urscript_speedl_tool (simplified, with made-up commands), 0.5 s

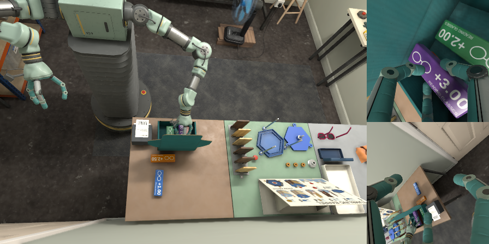R -422 815 395, 20 71 -68, -20 71 68, 100, tips 0 -58 146, 50 29 147, -50 29 146. L 175 1221 411, 2 76 -64, -88 32 35, 38, tips 0 33 146, 12 -7 140, -28 -18 147. Base. Camera 1304, 13 92 38, 99 -14 0

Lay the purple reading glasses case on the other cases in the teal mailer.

right: speedl(in_tool([0.000, 0.000, -0.001, 0.00, 0.00, 0.00]), a=5)
right: rq_move(76)
right: set_thumb([0.000, 0.000, 0.000])
right: set_index([0.000, 0.000, 0.000])
right: set_middle([0.000, 0.000, 0.000])
left: speedl(in_tool([-0.012, 0.007, 0.015, 0.00, 0.00, 0.00]), a=5)
left: rq_move(214)
left: set_thumb([0.000, 0.000, 0.000])
left: set_index([0.000, 0.000, 0.000])
left: set_middle([0.000, 0.000, 0.000])
set_base([0.000, 0.000, 0.000])
